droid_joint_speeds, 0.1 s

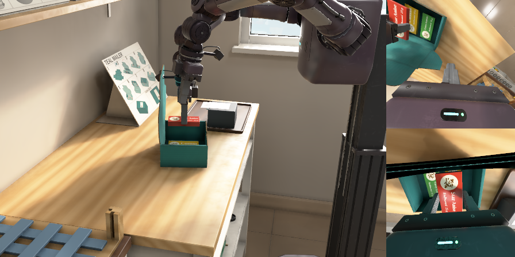R joints 94 9 -108 75 -74 8 155, 525 -22 987, 0 0 -100, 2 -100 0, 57. L joints 127 38 -126 105 -66 16 -7, 525 194 1123, 17 0 -98, -32 94 -6, 0. Torso joints 833. Base. Camera 482 1500 1534, 1 -93 -36, -100 -1 2

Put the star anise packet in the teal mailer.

[-0.35, -0.33, -0.13, -0.48, 0.22, -0.13, -0.09, 0.51, 0.00, -0.01, 0.00, 0.00, 0.00, 0.00, 0.01, 1.00, 0.000, 0.000, 0.000, 0.00]
